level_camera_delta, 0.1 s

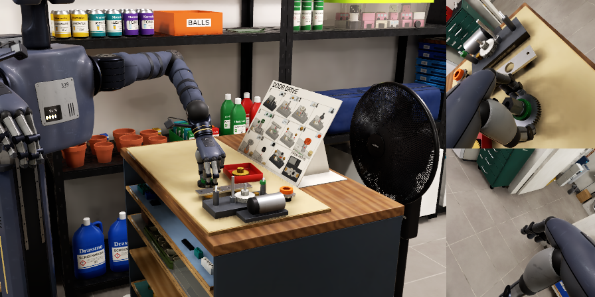R -373 284 910, 0 100 0, 82 0 -58, 96, tips 15 -12 123, 21 106 124, 4 106 125, -13 107 122, -28 104 102. L -50 563 1519, 0 100 1, -42 -1 91, 47, tips 15 -17 124, 24 -78 125, 6 -78 125, -10 -40 58, -21 -40 53. Base. Camera 590, 0 29 96, 100 0 0

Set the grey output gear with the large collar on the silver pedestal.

R500500500 L501490498500500500485t501479496i499511498m500511497r500500500l500499499 B500500500
